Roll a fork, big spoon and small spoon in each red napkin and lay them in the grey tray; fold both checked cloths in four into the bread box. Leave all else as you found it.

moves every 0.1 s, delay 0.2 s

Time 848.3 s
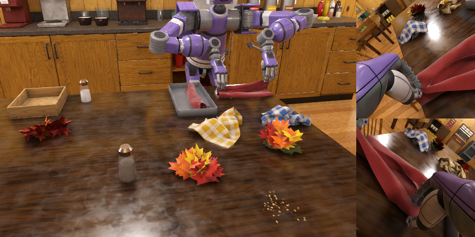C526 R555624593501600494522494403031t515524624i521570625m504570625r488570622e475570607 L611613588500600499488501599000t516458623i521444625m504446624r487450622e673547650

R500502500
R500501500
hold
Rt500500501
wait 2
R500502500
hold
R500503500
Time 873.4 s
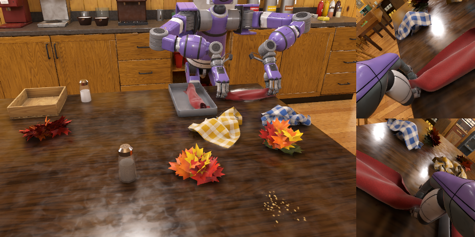C526 R553625564500600500517500401000t516543621i521558624m505557623r488556622e475566605 L612625574500600501482500598000t516454620i521439625m505440623r487441622e666551640

Rt502515494m500496499 Li499513496
Ri499486495m500495499r500499500 Lt501487495m500504499r500501500
Rt502516493r500499500
Ri500485495m500495498r500498500 Li500514495m500505499r500501500
Rt502517493 Lt502486494r500501500
Rm500495498 Li499515495r500501500
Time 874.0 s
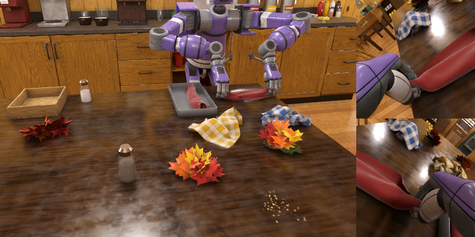C526 R553625564500600500517500401000t516543622i520558625m504556624r488554622e475566605 L612625574500600501482500598000t516454621i521439625m504440624r487443622e666551640

R500500500 Lm500506498r500501500
Rt501518492i498485494m500495498r500499500 Lr500501500
Ri498484494 Lt501485493i499516494r500501500
R500499500m501495498 L500500500r500501500
R500498500 L500499500
R500497500t502519492m501494498 L500498500
R500496500 L500496500
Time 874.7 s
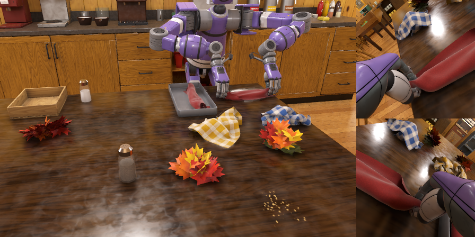C526 R553625564500600500517500401000t516543622i521557626m504555624r488551622e475566605 L612625574500600501482499598000t516454621i520439625m504442625r487445622e666551640

R500495500r500499500 L500495500
R500495500 L500495500
R500496499t502519491i499484493m500494497 L500495500t502484493
R500496499 L500495500
R500495500 L500495500
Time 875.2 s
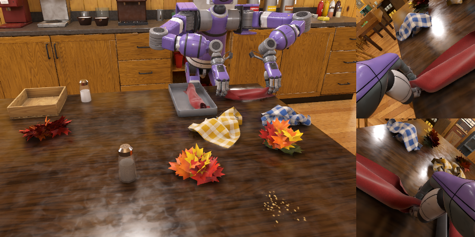C526 R553623564500600500517500401000t516543622i521557626m505555625r488551622e475565605 L613623574500600501482499598000t516454621i520439625m504442625r487445622e666550640

R500495501 L500495500r500501500
R499495500 L500495500i500517494
R499495500 L500495500
R500494500 L500494500m501506497
R500493500 L500493500
